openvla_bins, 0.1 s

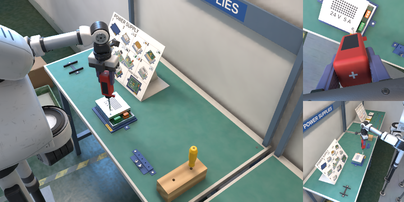R -185 -84 1284, 0 72 69, 95 21 -22, 42. Base. Camera 1094, 0 -72 -70

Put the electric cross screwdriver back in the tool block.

135 130 116 128 133 134 74 128 128 128
